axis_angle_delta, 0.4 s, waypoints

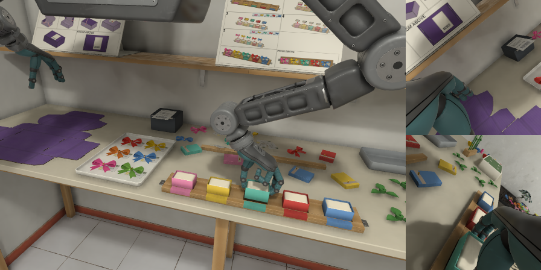R 123 -309 54, -4 -1 -100, 12 -99 0, 61, tips 15 9 125, 24 85 126, 6 85 126, -10 42 56. L 145 475 248, 1 -1 -100, -100 2 -1, 96, tips 15 12 123, 21 -106 124, 4 -106 125, -13 -107 122. Base. Camera -491 -363 476, 85 32 -41, 37 -93 5

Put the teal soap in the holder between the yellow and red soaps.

right position: 0.0 0.0 -1.0; rotation: 0.18 0.95 0.24 0.8; gripper: 4.6; thumb: 0.1 1.8 -0.1; index: -0.1 -0.9 0.0; middle: 0.0 -1.0 -0.1; ring: 0.0 0.0 0.0
left position: 0.0 0.0 0.0
base: 0.0 0.0 0.0
